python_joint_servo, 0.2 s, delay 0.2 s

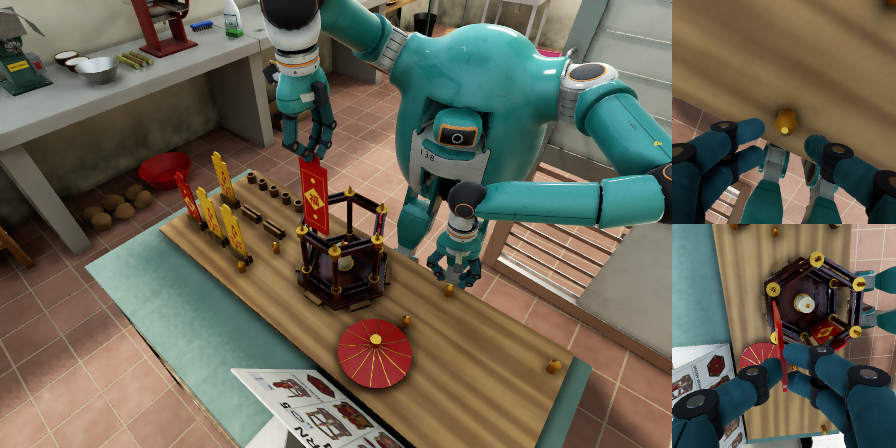R joints 132 46 -101 59 -51 101 48, 526 -137 421, -7 1 -100, -98 17 7, 0, tips 0 -8 145, 12 7 146, -12 8 146. L joints 89 53 -87 116 -97 78 8, 377 128 79, -2 6 -100, 25 -97 -7, 29, tips 0 24 145, 12 -22 146, -12 -22 147. Torso joints 474. Base. Camera 960 189 776, -60 -39 -70, -52 85 -2
right.servo_j([2.300, 0.796, -1.769, 1.032, -0.891, 1.759, 0.832])
right.gripper.move(0.000)
right.move_thumb(0.000, -0.008, 0.145)
right.move_index(0.012, 0.007, 0.146)
right.move_middle(-0.012, 0.008, 0.146)
left.servo_j([1.557, 0.917, -1.523, 2.026, -1.685, 1.357, 0.135])
left.gripper.move(0.029)
left.move_thumb(0.000, 0.024, 0.145)
left.move_index(0.012, -0.022, 0.146)
left.move_middle(-0.012, -0.022, 0.147)
torso.move(0.474)
base.move(0.000, 0.000, 0.000)

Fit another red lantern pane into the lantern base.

right.servo_j([2.286, 0.815, -1.773, 1.082, -0.895, 1.723, 0.865])
right.move_thumb(0.000, 0.007, 0.137)
right.move_index(0.012, -0.006, 0.141)
right.move_middle(-0.012, -0.004, 0.141)
left.servo_j([1.557, 0.916, -1.523, 2.025, -1.685, 1.356, 0.134])
left.move_thumb(0.000, 0.023, 0.145)
